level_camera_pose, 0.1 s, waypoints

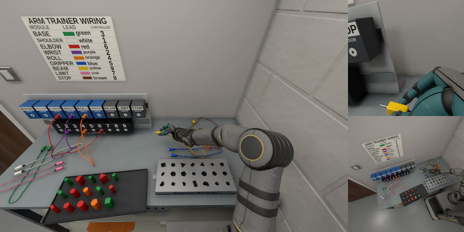R -76 551 527, -82 57 9, 11 0 99, 2, tips 13 29 104, 14 50 105, 6 38 53. Base. Camera 667, 0 63 77, 100 0 0
R481638382418557509511500599002t500500500i500500500m500500500 B500500500

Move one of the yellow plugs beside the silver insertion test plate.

R477640372419558495493499600000t501513496i502488496m500500501
